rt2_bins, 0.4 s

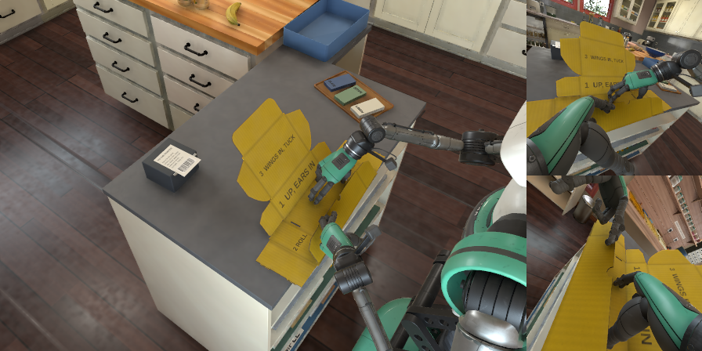R 481 -50 875, 19 -2 -98, 25 97 3, 96, tips 16 -13 123, 23 102 125, 6 107 125, -10 40 66, -21 39 59. L 356 65 921, -7 -79 -61, -99 10 -1, 96, tips 15 12 123, 24 -104 125, 7 -105 126, -10 -40 66, -22 -39 60. Base. Camera 157 704 1871, 39 -52 -76, -80 -59 0

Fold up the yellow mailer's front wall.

0 128 128 128 128 128 128 25 127 128 128 129 129 128 128 128 128 128 128 128 128 128 128 110 126 131 102 130 128 0 128 128 128 128 128 128 128 128 128 128 128 128 128 128 128 128 128 128
